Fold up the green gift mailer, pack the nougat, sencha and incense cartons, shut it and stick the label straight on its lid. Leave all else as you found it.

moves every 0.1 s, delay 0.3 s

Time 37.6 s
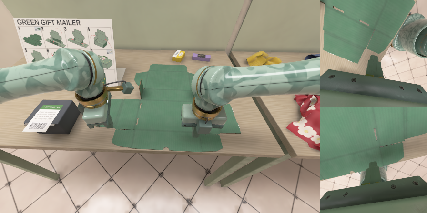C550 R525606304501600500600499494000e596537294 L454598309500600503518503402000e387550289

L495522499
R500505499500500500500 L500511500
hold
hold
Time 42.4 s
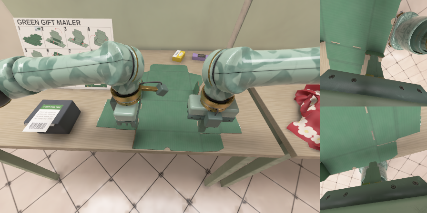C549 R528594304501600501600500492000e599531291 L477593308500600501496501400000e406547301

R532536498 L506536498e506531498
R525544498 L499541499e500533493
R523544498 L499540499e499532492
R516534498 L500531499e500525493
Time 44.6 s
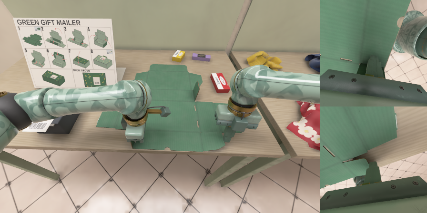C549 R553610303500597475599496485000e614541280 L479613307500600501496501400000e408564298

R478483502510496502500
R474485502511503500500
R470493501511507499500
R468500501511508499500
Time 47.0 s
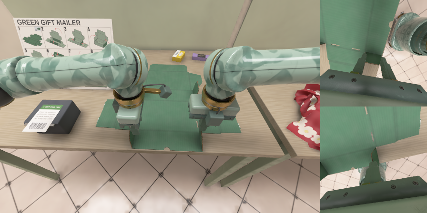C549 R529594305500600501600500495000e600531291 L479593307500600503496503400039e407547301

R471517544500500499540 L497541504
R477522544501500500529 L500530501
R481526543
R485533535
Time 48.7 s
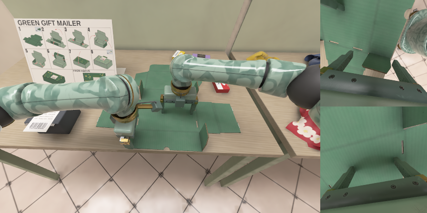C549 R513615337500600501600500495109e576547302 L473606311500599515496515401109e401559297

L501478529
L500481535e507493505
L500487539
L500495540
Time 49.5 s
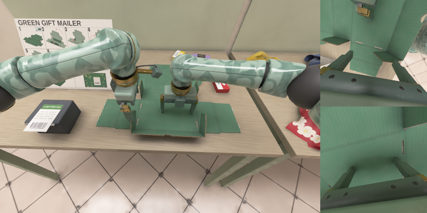C549 R513615337500600501600501495109e576548302 L473591330500599514497514401110e406550301

L500510515
L500508509
L500506505
R501513499 L500503504
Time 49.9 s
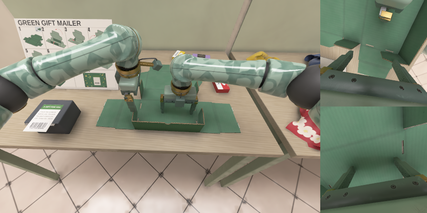C549 R513615337500600501600500495109e576548302 L473593340500599514497514401109e410553302

L500492505500500500500
L500481510499500500500
L501485523496500500500
L501499536493500500500
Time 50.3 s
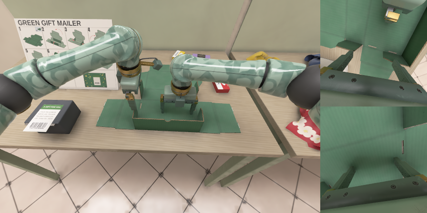C549 R513615337500600501600501495109e576548302 L474594343500599514498514401110e411554302

L501513541493500500500
L501518537495500500500
L501514522
L500507509
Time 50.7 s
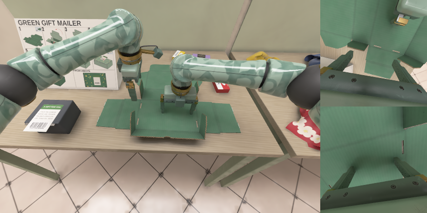C549 R513615337500600501600501495109e576548302 L474589349500600510497510400109e417550305

hold
hold
hold
hold
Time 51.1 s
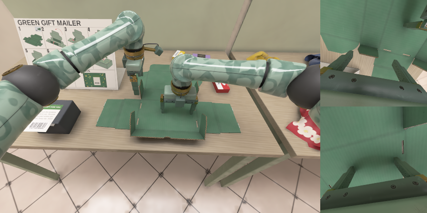C549 R513615337500600501600501495109e576547302 L474594361500600503497503400109e427551306

hold
L500502502
hold
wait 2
L501513502
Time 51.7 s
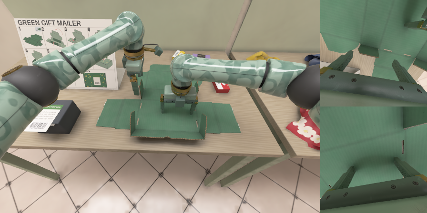C549 R513615337500600501600501495109e576547302 L474595361500600504497504400109e426552306

L502525503
L502532503
L502530502
L501521498
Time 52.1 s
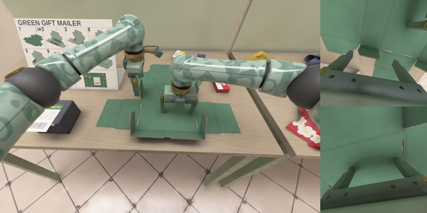C549 R513615337500600501600501495109e576548302 L474598361500600504497504400109e427553306

L500509495
L500495494
L500484492499500500500
L500477487496500500500
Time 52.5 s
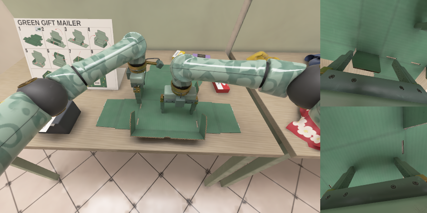C549 R513615337500600501600501495109e576547302 L475608361500600503498503400109e428559305

L499473482494500501500
L500474475493500501500
L499478470492500500500
L499486465489500500500
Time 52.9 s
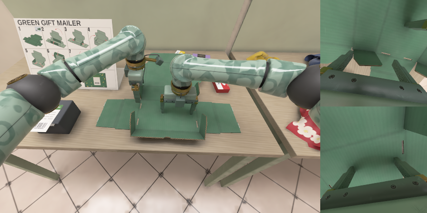C549 R513615337499600501600501495109e576547302 L475601357500600501498501400110e425557305

L498491464486500500500
L499497466485500501500
L499502471486500501500
L499507473488500500500e496503499
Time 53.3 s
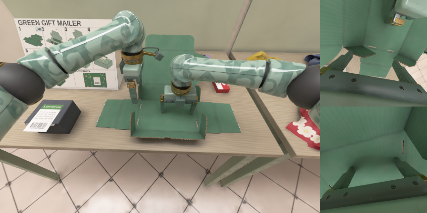C549 R513615337499600501600501495109e576548302 L475592344500600491497491400110e420549306

L499510475490500500500e494507498
L499510481
L500509489498500500500
L500510493502500500500
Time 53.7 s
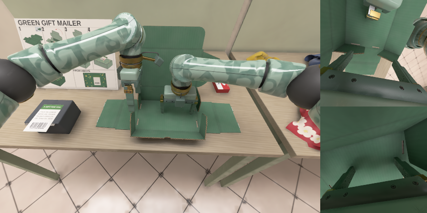C549 R513615337499600501600501495109e576548302 L474592332499597476497476403109e416547305

L500511496504500500500
L500510503502500500500
L500509509499500500489
L500508514499500500500
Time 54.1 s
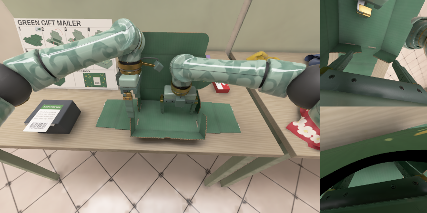C549 R513615337499600501600501495109e576547302 L474593328499598480498480402110e413549304

L500510517500500500485
L500512517503500500500
L500514515506501500485
L499517513508500500500
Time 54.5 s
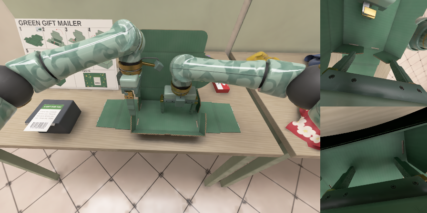C549 R513615337500600501600501495109e576548303 L474594332500599483498483401084e413550304

L499516510510500500486
L498518510509500501500
L499516508507500501489
hold
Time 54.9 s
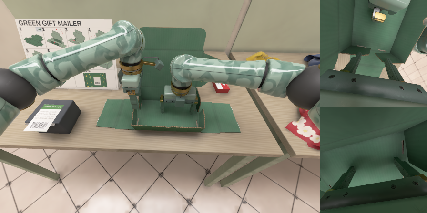C549 R513615337500600501600501495109e576548303 L474595337500600494498494400052e414552304

L498512505500500500500
hold
hold
R500490499499500498460
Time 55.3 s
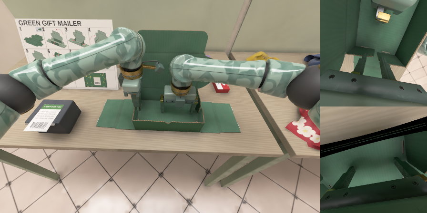C549 R513615337500600501600501495109e576548303 L475596338500600503498503400037e412554303

R499467499499500498460
R497447501500500500460 L498512503
R500445500500500500460
R519462498499500500460
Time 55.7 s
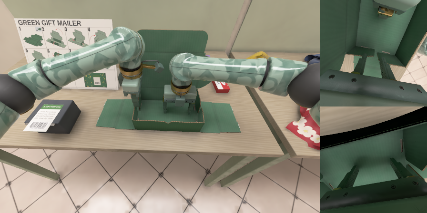C549 R513611336501600501600500495073e576547302 L475596338501600504497504400036e412554303

R539483495499500500470
R553496493
R557499493e548504478
R557503493499498499500
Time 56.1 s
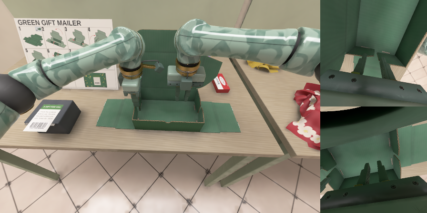C549 R518593335500600501600500495006e579534301 L475596338501600504497504400037e412554303

R557508494498497499500
R557513496498495499500
R556518498498493500500
R555521498498492500500
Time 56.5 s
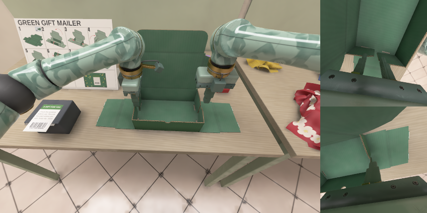C549 R540593332500600501600500497000e598535293 L475596338501600504497504400037e412554303

R554522499498491500500
R554521499498491499500
R551519499498492499500
R532513499
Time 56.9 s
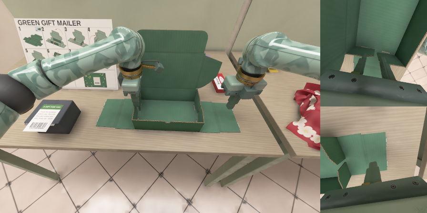C549 R563600331500600499600501507000e613540281 L475596338501600504497504400037e412554303

R512506500
hold
hold
R499500502
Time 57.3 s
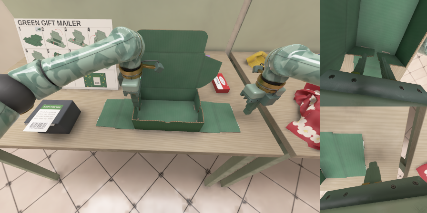C549 R580606331500600497599501516000e620545272 L474596338500600504497504400037e412554303

hold
R497507503500499500500
R492520505
R491526505
R495522503
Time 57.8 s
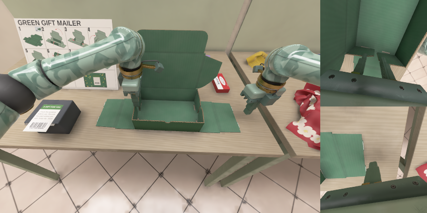C549 R580606331500600497599500516000e620545272 L475596338501600504497504400037e412554303

R499514502
hold
R499503501
hold
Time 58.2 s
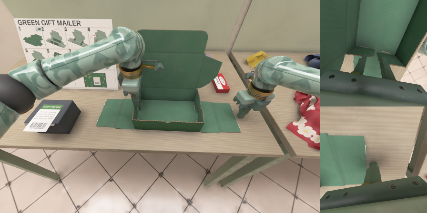C549 R578615332500600497599500517000e618549274 L475596338501600503497504400037e412554303

hold
R493504501
R488503502501500500500
R488499502507500500500
R493495501514500500500
R496491501518500500500
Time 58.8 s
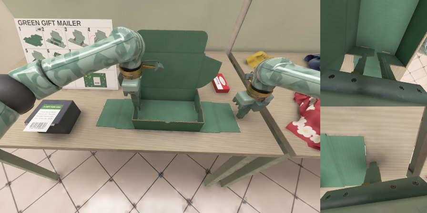C549 R577615332501600498599500516000e618549275 L475596338500600504497504400037e412555303

R495489501518501500500
R494489501513507502500
R493489500507513504500
R493489499502517505500
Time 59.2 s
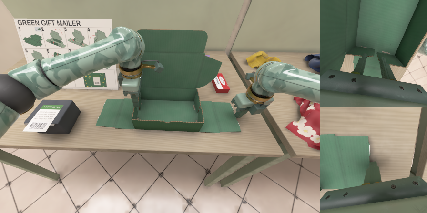C549 R575613332502599514599496516000e621549270 L474596338500600504497504400037e412554303

R492490499500518507500
R490490500499514511500
R489490500498510515500
R486490501495505518500
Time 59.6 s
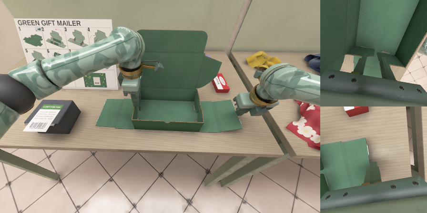C549 R574609332503596526600498499000e624548267 L474596338500600504497504400037e412554303

R482491501493500518500
R477493502493497517500
R472494503492494516500
R471492504492492512500
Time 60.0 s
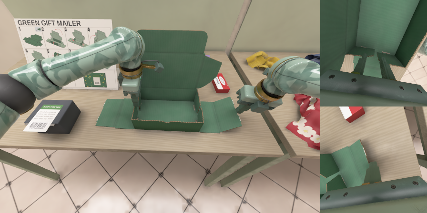C549 R570604331489597524597515483000e625547265 L474596338500600504497504400037e412554303

R471487504492491509500
R471482503494491504500
R470479503497492500510
R472481503499495498500
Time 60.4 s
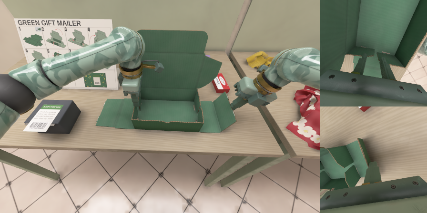C549 R561600332468594511593534488000e623547268 L475596338500600503497503400037e412554303

R475486503500498498538
R479494503
R481501503500500499540
R485509502500500500540
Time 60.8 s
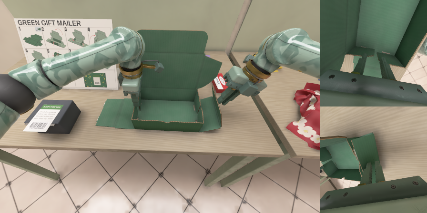C549 R549592332465594502594535496010e617545277 L475596338500600503497504400036e412554303

R487513502500500500530
R487515502
R485514502500500500488
R484510502
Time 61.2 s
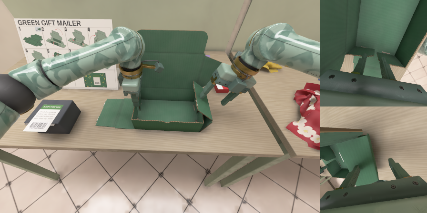C549 R542592333466594502594534496080e612544282 L475596338501600503497503400037e412554303

R482505502499500499468
R481501502
R481501502500499499487
R487503502503500499500
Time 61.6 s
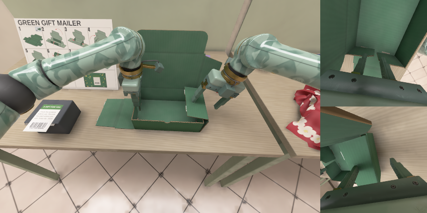C549 R536597333466594502594534496088e609547284 L475596338501600504497504400037e412554303

R495505501506500498500
R499508501507500495500
R500510501506500492497
R500511501506501491500
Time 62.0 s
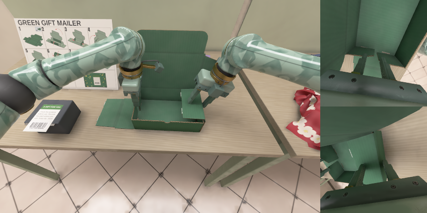C549 R529597333467594503594533497050e605547288 L475596338501600503497503400037e412554303

R500512501507501491500
R501512501507501492500
R501512501507501492496
R501512501508501492500
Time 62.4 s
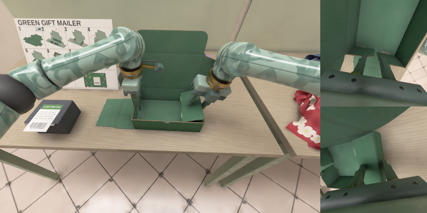C549 R529600333476596513597525499047e604547289 L475596338501600503497504400037e412554303

R501513501509502492497e495499504
R502515501511502492500
R503516502514503491490
R503513505515503492500
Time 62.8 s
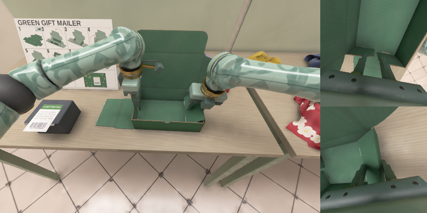C549 R529604333487596524599513499043e602547290 L475596338501600504497504400036e412554303

R502510508515502494500
R502507508509501497500
hold
hold
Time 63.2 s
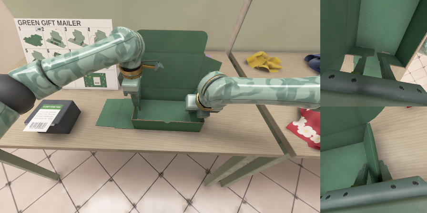C549 R530609334500590543600502496031e600548292 L475596339501600504497504400037e412554303

hold
R504504503500500500492
R508504502
R508504502501500500492
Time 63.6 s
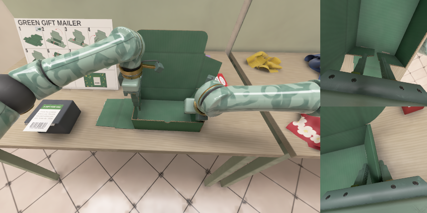C549 R530610335502587550600500496031e599549292 L475596339501600504497504400037e412554303

R508503502501500499492
R506503503500500499492
hold
R503503503501500500493
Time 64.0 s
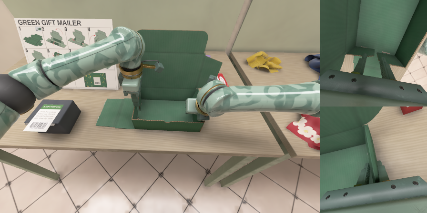C549 R532610335502587550600500495021e601550291 L475596338501600504497504400036e412554303

hold
R502503503501500499496
hold
hold
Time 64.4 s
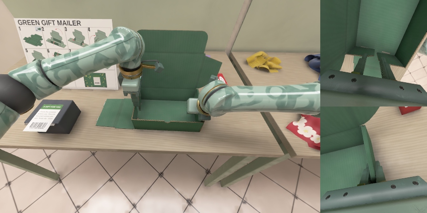C549 R533610335502587550600500496011e601550291 L475596339500600504497504400036e412554303

hold
R501502503500500499497
R501502503500500499505
R500504503500500500504
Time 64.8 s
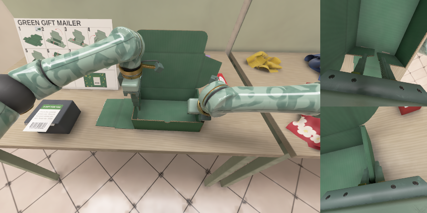C549 R533610335502587550600500496009e601550290 L474596339500600504497504400036e412554303

R499508503
R499511502
R500513502
R500513502
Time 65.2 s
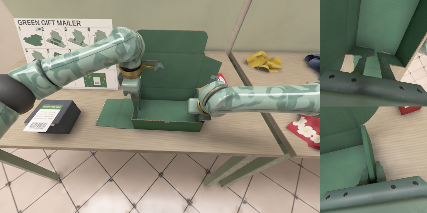C549 R533610335502587550600500496013e601550290 L475596339500600504497504400036e412554303

R501514502
R501514503
R501513503502501499495
hold
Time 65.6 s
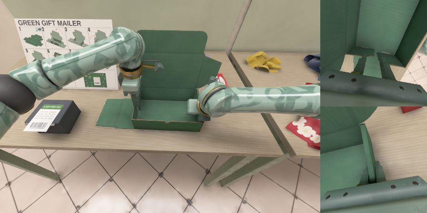C549 R533612335501587549600501496013e601551291 L475597339500600504497504400037e412555303

hold
R500513503502500499496
R500513503502500499496
hold
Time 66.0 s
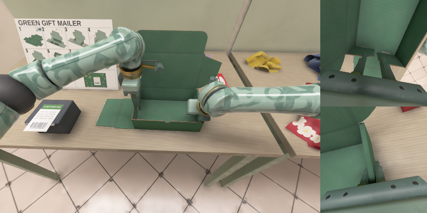C549 R533612335502587549600501496011e601551291 L475596339500600504497504400037e412555303

hold
hold
R499513503503500499495
hold
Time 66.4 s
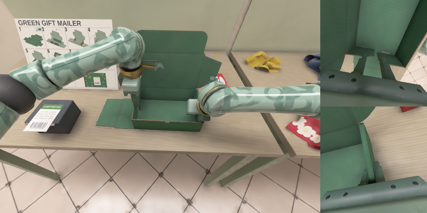C549 R533612335502587548600500495010e601551291 L474596339500600504497504400037e412555303

hold
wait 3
R500515503502500498510
R500517503502501497500
R501517503503502496500
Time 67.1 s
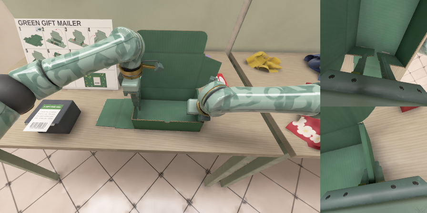C549 R533612335502588548600500495009e601551291 L474596339500600504497504400036e412555303

R501516504503502496500
R501516504503502496500
hold
hold
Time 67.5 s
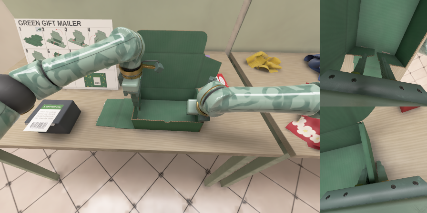C549 R533612335504588548600498495019e600551291 L474597339500600504497504400036e412555303

R499510504503501500500 L494495501498497500464
R498505504504500502500 L488481501498492500500e491485499
R498503504504500502500 L476480502499483500500e482483495
R500504504504500500490 L465490500499475500500e474487491
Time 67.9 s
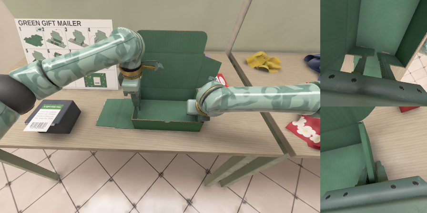C549 R533612335505588547600497495019e600550292 L474596339500600504498504400036e412555303

L460500499498471500500e469492487
L461505500498470500500
L464510501499470501500
L465515502499470501500
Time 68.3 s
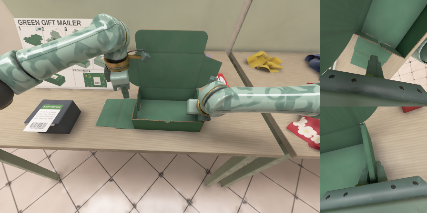C549 R533612335501587549600501496017e601550290 L465590338500600502519502402000e405549301

L466518502499470500500
R501506501 L466518502498471500500
L467517502499471501500
L467516502499471501500
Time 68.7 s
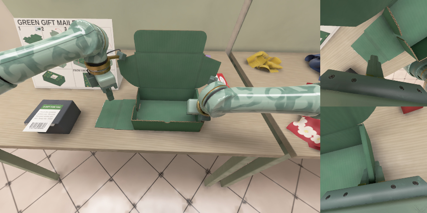C549 R533611335501587549600500497010e601550290 L448595338499600500564500423000e394548295

L467517501499470501500
L469516501499472500500
L480510501500483500500
L493504501500494500500
